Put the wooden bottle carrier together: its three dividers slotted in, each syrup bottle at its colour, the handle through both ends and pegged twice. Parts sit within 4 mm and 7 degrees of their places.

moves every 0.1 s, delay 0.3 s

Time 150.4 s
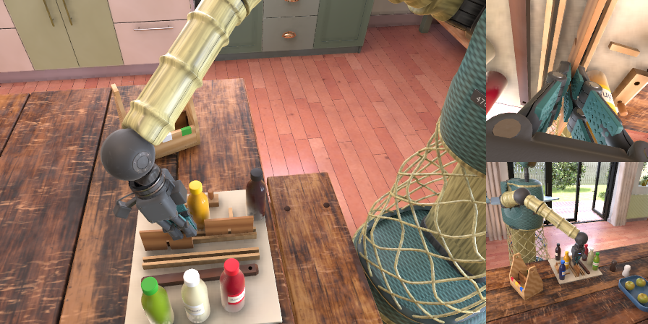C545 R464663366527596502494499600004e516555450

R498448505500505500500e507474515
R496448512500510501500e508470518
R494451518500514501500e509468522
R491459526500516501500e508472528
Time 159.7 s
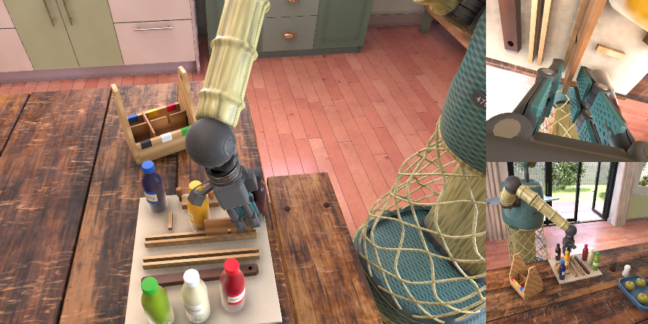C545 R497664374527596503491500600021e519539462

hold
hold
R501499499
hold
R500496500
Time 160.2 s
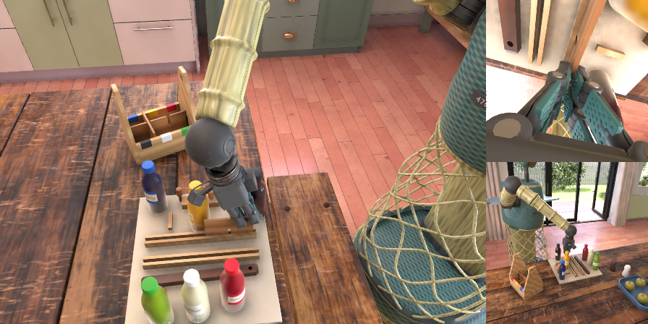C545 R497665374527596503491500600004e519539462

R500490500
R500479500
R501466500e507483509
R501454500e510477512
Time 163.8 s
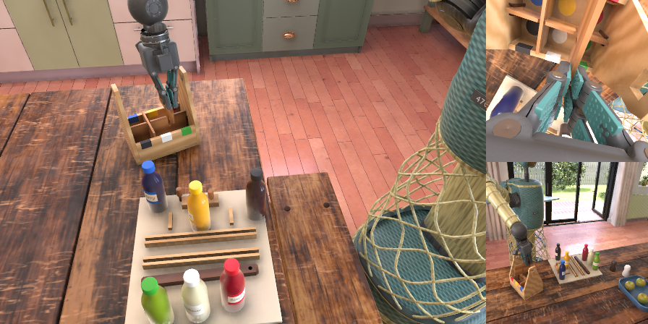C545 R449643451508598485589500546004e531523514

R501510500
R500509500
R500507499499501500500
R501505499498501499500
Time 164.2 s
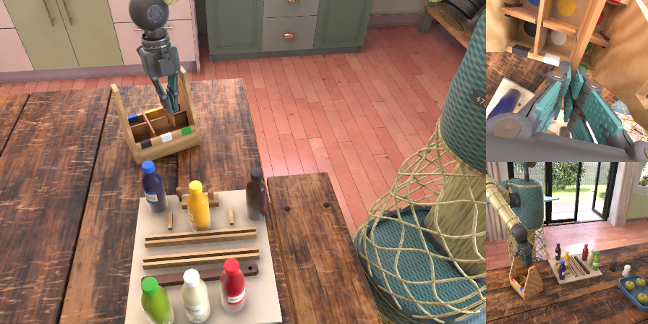C545 R449647451508599486589499546004e529525512

R500505500496500498500
R499506502495500498500
R499510503495500498500
R499512503496500498500
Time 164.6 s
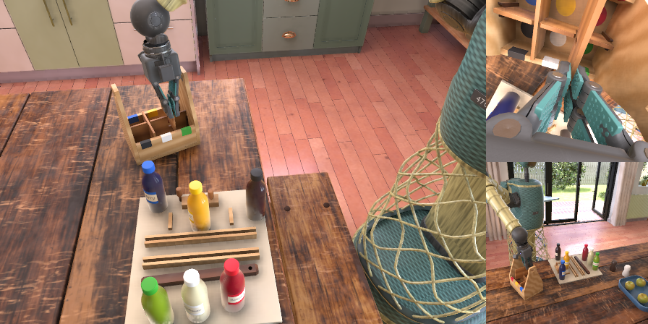C545 R449650450509598483589499545004e528527514

R500512502e495514509
R500511500499500500500e495511504
R500514500
R501518500
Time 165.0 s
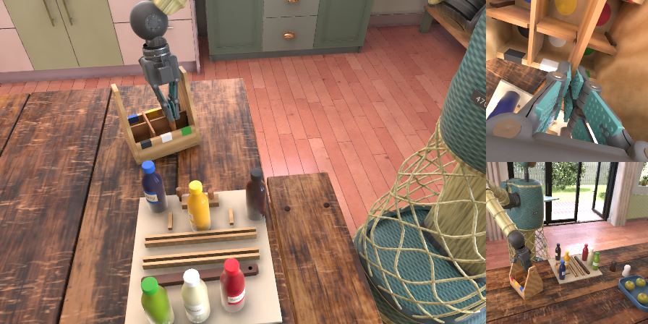C545 R448655452512597477589500546004e526533519

R501517499
R500512499
R500505500
hold
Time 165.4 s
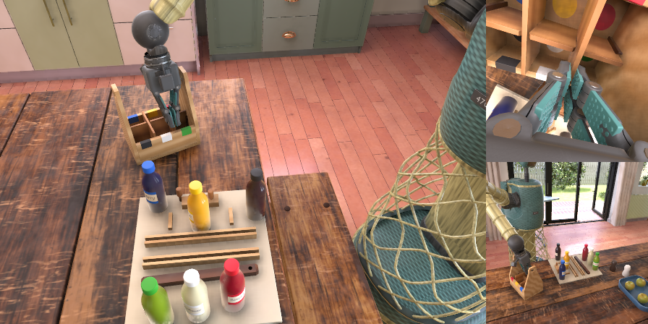C545 R448661452512597477589500546004e525536518

hold
R501500500500500499511
hold
hold
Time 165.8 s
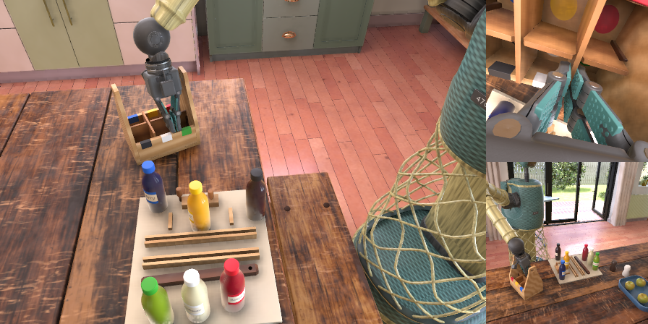C545 R448664452512596476589501546004e524538518

hold
R500497499
R500492499
R501481497
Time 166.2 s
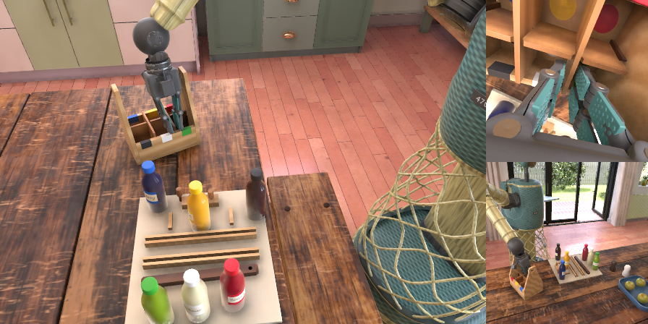C545 R448664452513596476589500545017e524538518

R503469494501499501500e509483501
R507462484501499501526e510478496
R512464471501499500500e509476485
R515471459502498501500e507477474
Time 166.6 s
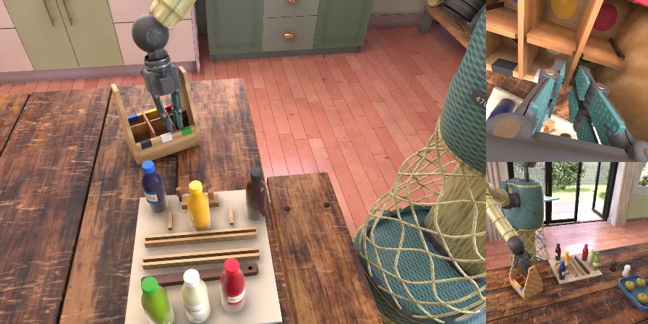C545 R448659451512596476589500546017e526533518

R517478453503497501500e505479468
R519485451504496501500e503482464
R519489450503496502500e502485461
R519492449503496502500e503487459
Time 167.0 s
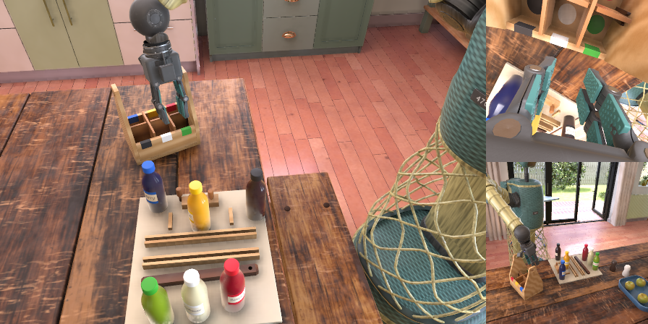C545 R453645438511597479588500548043e529524509

R519493449503497502500e503489459
R519493449503497502500e504490459
R519494450503496502500e505491458
R519494449503496502500e506492457
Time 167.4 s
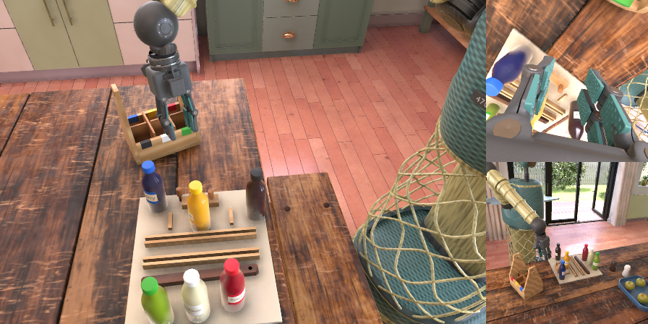C545 R460641419510598484585500552043e530519496

R519494449503496502500e508493457
R519493450503496502500e509495458
R520493449503496503500e510496458
R519493450502497503500
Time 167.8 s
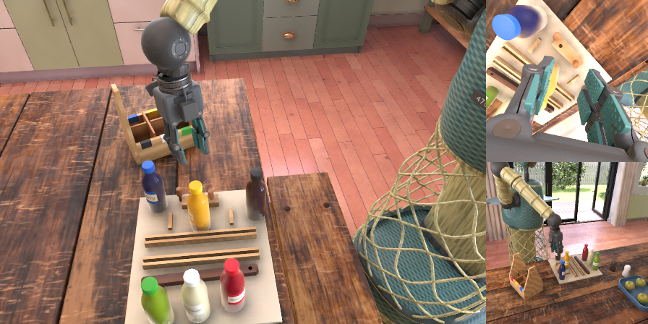C545 R469637395507599490582500557043e533514472

R519494449502496502500
R519494450503496502500
R519494450503496502500e513503458
R519494450502497503500e512505461
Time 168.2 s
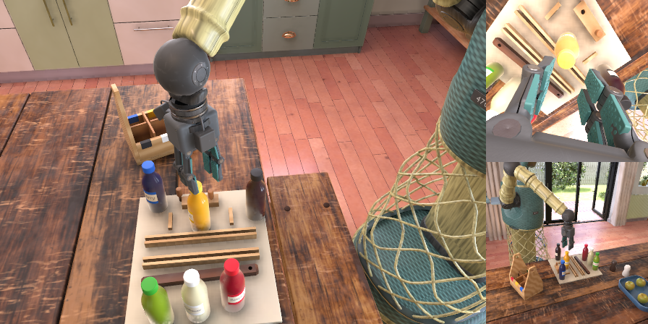C545 R477634373504600495579500562043e537513454

R519494450502498502500e512506461
R518498453501498502500e511508463
R515504458
R511510470500499500500
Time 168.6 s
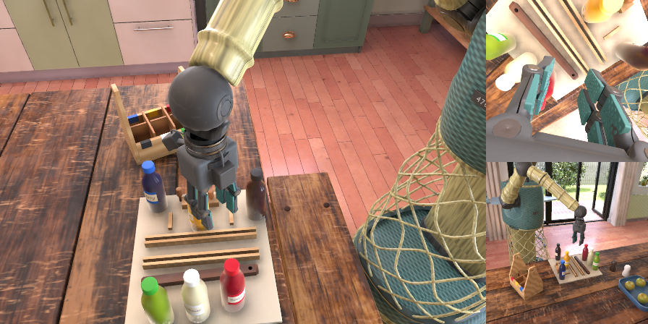C545 R485632351501600499575500566043e543515436

R506512485
R502510495
hold
hold
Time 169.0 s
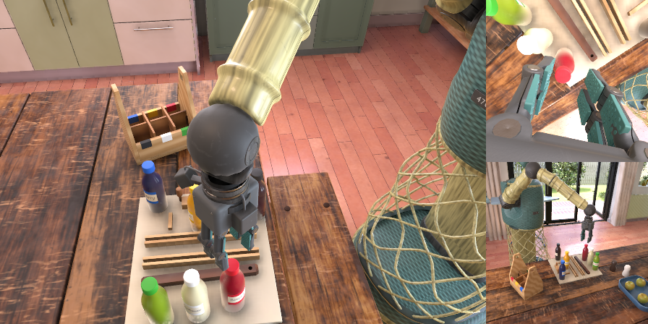C545 R490634335500600501574499567043e545519425

hold
hold
hold
hold
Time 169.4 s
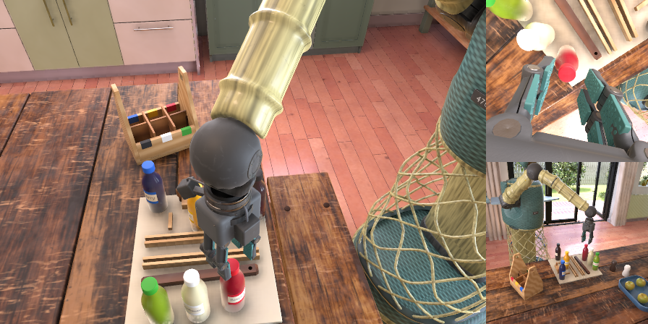C545 R490636335500600500574500567043e545520424

R500500501
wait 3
R500504499
R500510499
R500518500
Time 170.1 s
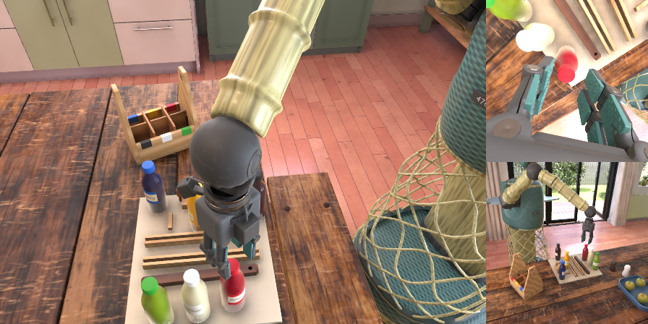C545 R490636335500600500574500567043e545520424

R500522500500500501500
R500519500e495509497
R501513500
R500506501
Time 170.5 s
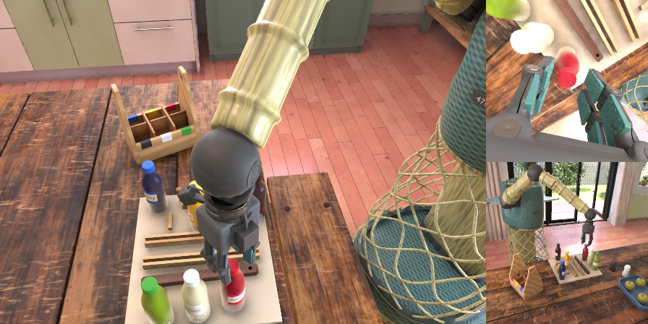C545 R490643335500600500574500567043e544523422

hold
R500499500
R500500500500500500478
R500500500
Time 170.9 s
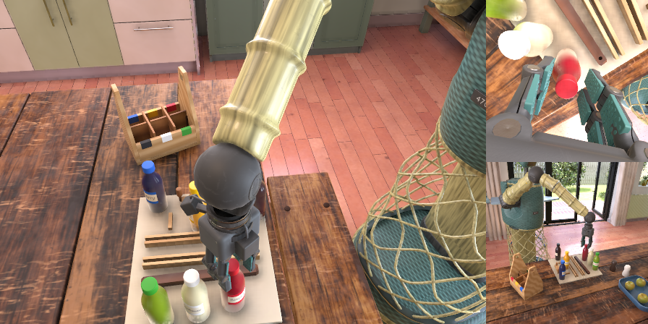C545 R490646335499600500574500567043e543525422

hold
hold
R500498500
R500494500
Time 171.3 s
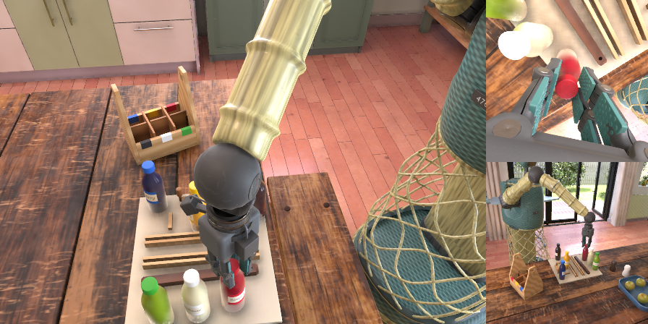C545 R490647335499600500574500567025e543525422

R500486500500500500495
R500472501
R500459502500499500500
R498451507500497500500e507478518
R495449514500496500500e504477524
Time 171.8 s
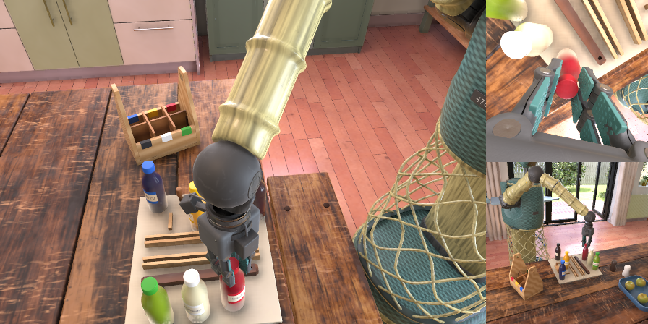C545 R490643335500600500574500567025e544522423

R492452523500494500500e503477530
R490456530500491500500e500479535
R488463537500489500500
R485469542500488500500
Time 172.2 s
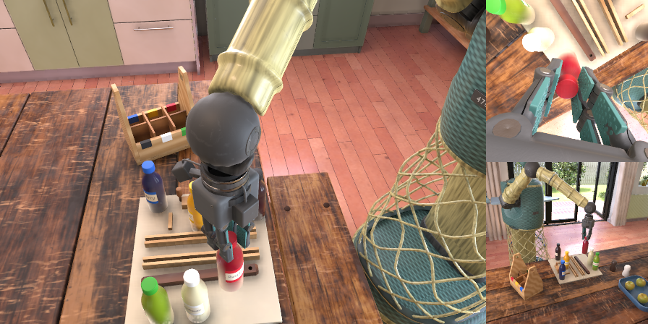C545 R489623339500600500571500570024e547512433

R484476546500487499500
R484481548500486499500e491493546
R483486549500486500500e490496548
R482488550500486500500
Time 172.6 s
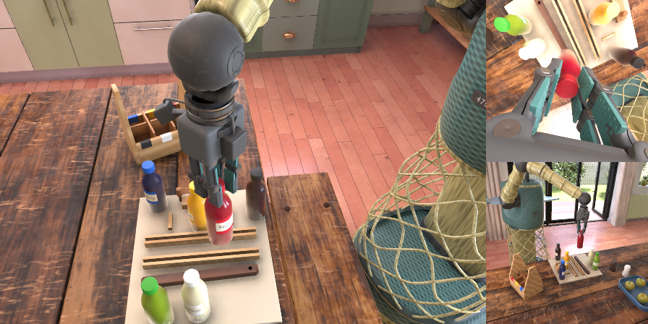C545 R483609356499600500558500581024e545505450

R483489550500486500500
R483489550500486499500
R483489550500486499500e494503546
R482489550500486500500e494505546
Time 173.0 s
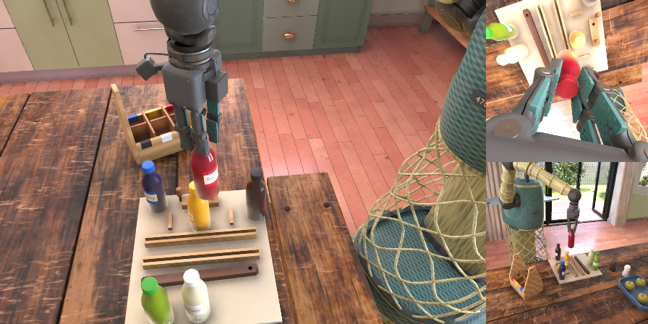C545 R476604377500600500540500592024e542504470

R482489550500486500500e496505544
R484489549500486500500e498505542
R484489549500487500500e499506541
R483489550500487500500e500508539
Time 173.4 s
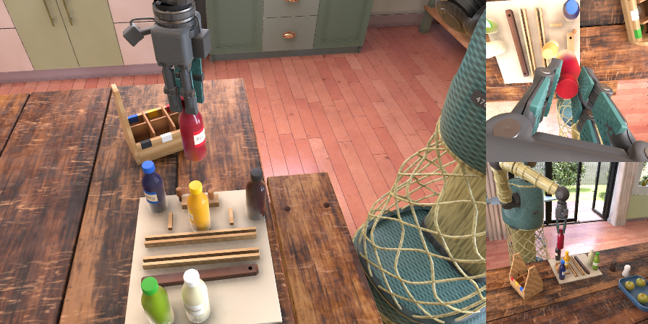C545 R468600399500600500520500598024e540505490

R482488550500486500500e500509538
R483489550500486500500e501510537
R483489549500486499500e501510535
R483491549501486500500e501511533
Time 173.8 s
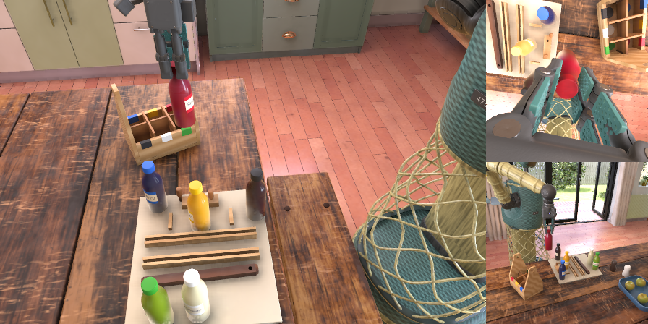C545 R461596421501600500500500600024e540508507

R483495549501487500500e501513532
R483501550500487500500
R483511548500487500500
R485521543500488500500
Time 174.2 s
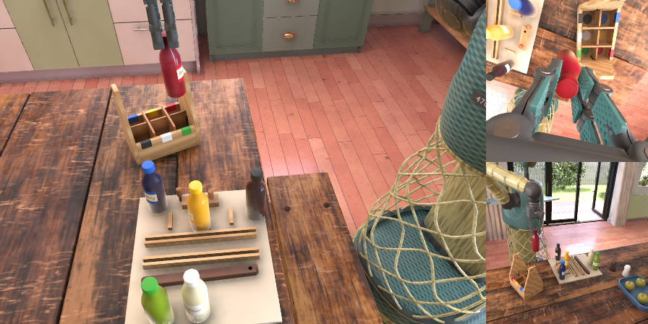C545 R454593442501600501479499598024e541513522

R489533534501490500500e494522521
R492541525501492500500e492523517
R495544515500495500500e490521510
R497540508500497500500e491516505
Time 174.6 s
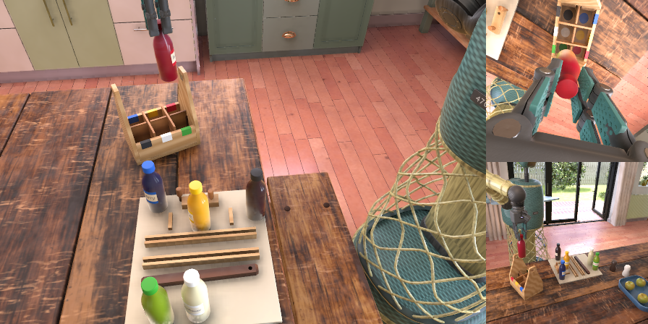C545 R447600462502600501461500592024e540522534

R500530503
R501519500
R502512499
R501509499
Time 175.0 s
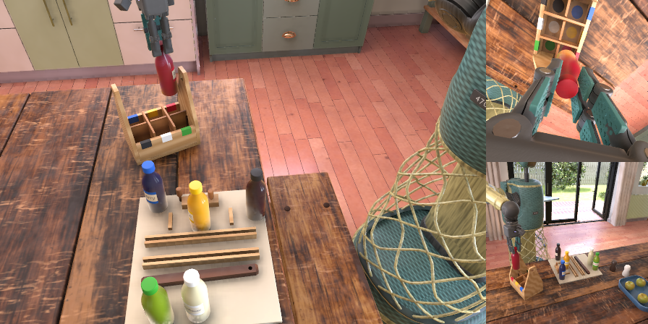C545 R444619469502600501454499589024e537529537

R501504499
hold
hold
hold
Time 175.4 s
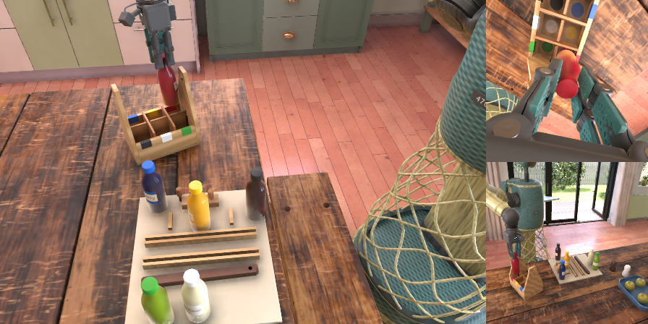C545 R445625469501600501455499589024e535530536

hold
R501497499
R501497498
hold
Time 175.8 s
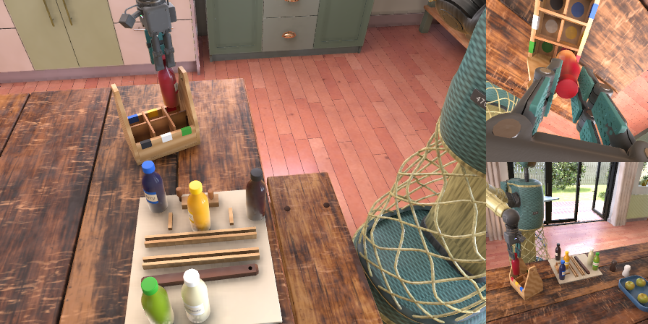C545 R445625469501600501455499589024e535530536

R501497499
hold
hold
R503502500499500501500
R504506501499500502500
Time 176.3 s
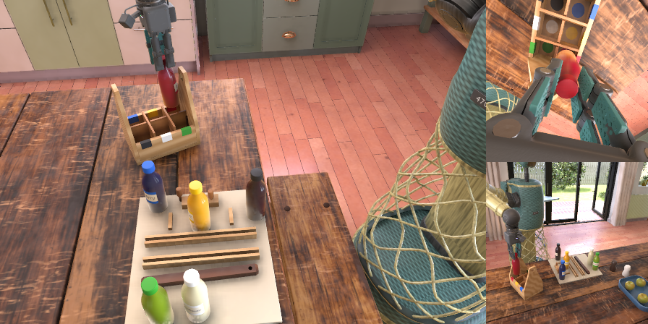C545 R445625468501600501455499589024e535530536

R504513502499500502500
R503519501e498509505
R502527500e494513503
R501530499
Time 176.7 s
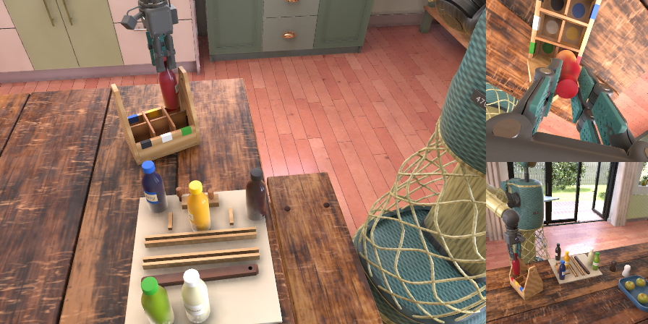C545 R445627469499600500455499589024e536531538

R501528499
R501522499
R501514500
R501509500
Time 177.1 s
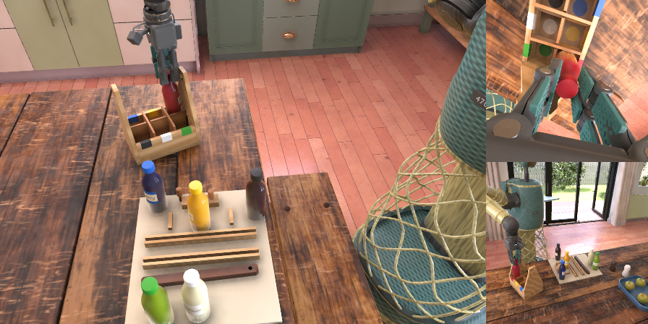C545 R446640469499600500455500589024e533536538

hold
hold
hold
R501500499500500501523
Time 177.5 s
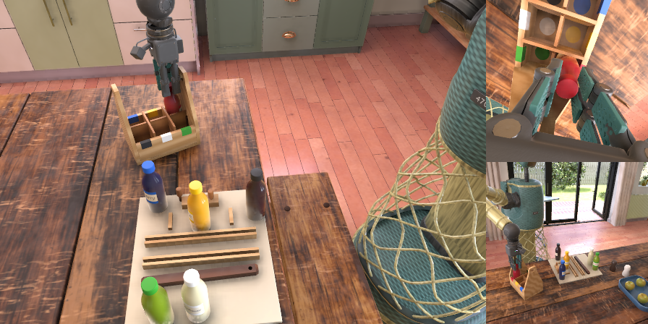C545 R446646469499600500455500589024e532537537

hold
hold
hold
R500497500
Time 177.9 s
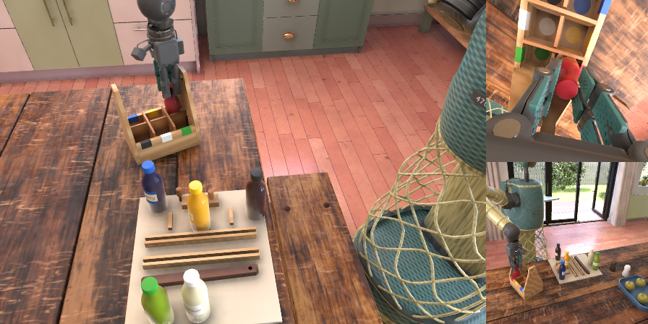C545 R446646469498600500455499589045e532537537

R501491500
R501481498e504496504
R502471495
R505469486500500500496
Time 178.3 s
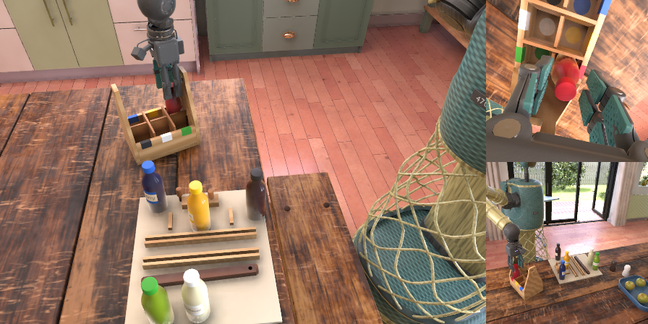C545 R446646469498600500455499589048e532537537

R509474470
R512483456e496488476
R515493449e492491471
R516500449500500499500e491492467
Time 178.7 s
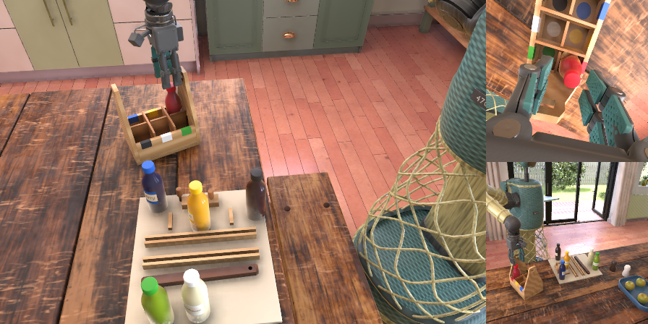C545 R448633463498600500455499589044e534531535

R516502448e490493465
R516504448e490495464
R516503448e491495464
R515503448e492496463
